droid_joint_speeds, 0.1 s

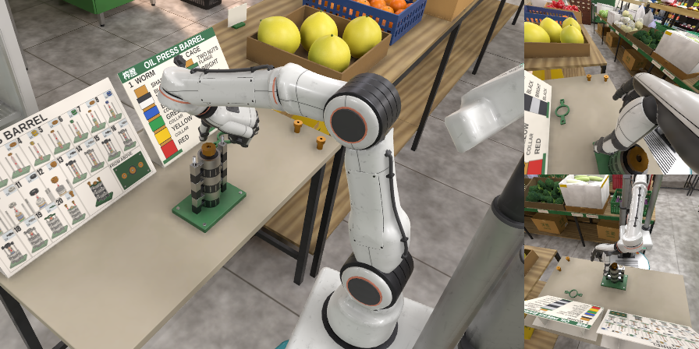R joints 10 11 101 -73 98 120, 530 -269 188, 26 -31 -91, -77 -64 0, 80, tips 21 -2 177, 21 136 178, 9 62 105, -14 56 91, -30 56 83. Torso joints 406. Base. Camera 73 635 959, 27 -69 -67, -91 -41 6

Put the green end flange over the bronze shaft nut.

[0.36, 0.13, 0.03, 0.21, -0.80, -0.30, 0.34, -0.003, -0.038, 0.001, -0.004, 0.020, 0.001, 0.000, 0.000, 0.000, 0.006, -0.001, 0.013, 0.000, 0.000, 0.000, 0.000, 0.000, 0.000, 0.00]
